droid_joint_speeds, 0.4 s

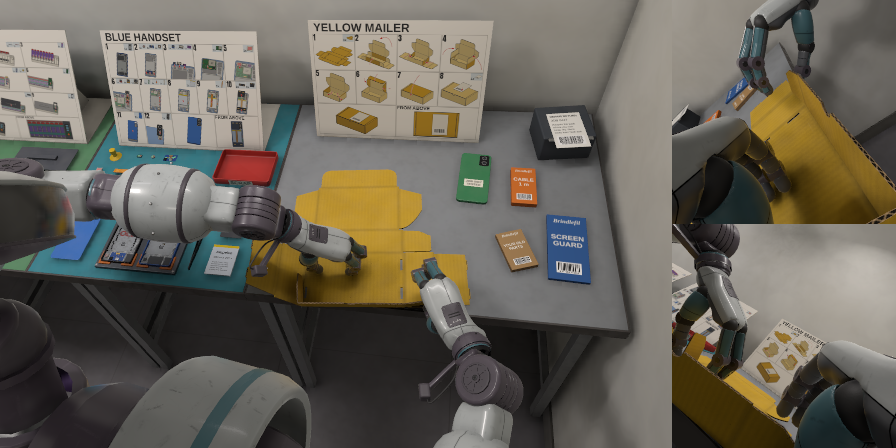R joints -1 22 15 120 81 -39 -55, 550 -282 47, 57 34 -75, 64 38 67, 44, tips 22 25 153, 30 90 154, 6 90 154. L joints 84 35 -92 113 47 -47 10, 578 -79 24, 17 4 -98, -28 96 -1, 46, tips 22 -25 153, 30 -91 154, 5 -92 154. Torso joints 493. Base. Camera 22 -358 986, 55 25 -79, 29 -95 -10

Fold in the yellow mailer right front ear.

[0.36, 0.34, -0.19, -0.30, 0.50, -0.51, -0.27, 0.63, 0.000, 0.000, 0.000, 0.000, 0.000, 0.000, 0.000, 0.000, 0.000, 0.00, 0.00, 0.00, 0.00, 0.00, 0.00, 0.00, 0.72, -0.002, -0.032, -0.006, -0.002, 0.029, -0.003, 0.000, 0.008, -0.002, 0.000, 0.000, 0.000, 0.000]
